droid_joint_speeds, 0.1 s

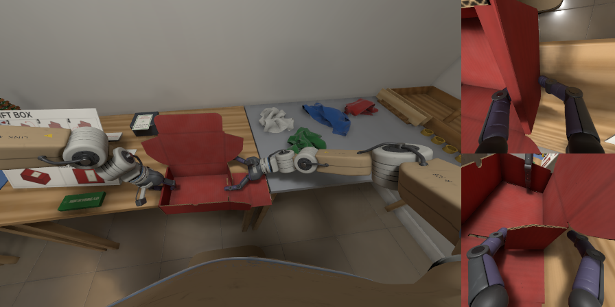R joints 60 33 -100 79 -6 24 127, 425 -33 837, 13 91 -40, 97 -3 25, 100, tips 0 -58 146, 0 59 147. L joints 95 35 -124 107 -42 -9 65, 396 198 824, 15 -24 -96, 5 97 -23, 6, tips 0 8 145, 0 -15 146. Torso joints 509. Base. Head -7 51. Camera 97 -9 1373, 63 -8 -78, -12 -99 0

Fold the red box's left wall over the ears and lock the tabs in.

[0.07, 0.56, -0.09, 0.63, 0.04, -0.07, -0.03, 0.40, 0.000, 0.000, 0.000, 0.000, -0.011, 0.000, 0.01, 0.00, 0.00, 0.01, 0.00, 0.00, 0.00, 1.00, 0.000, 0.000, 0.000, 0.000, 0.000, 0.000, -0.002, 0.000, 0.000, 0.00, 0.00, 0.00]
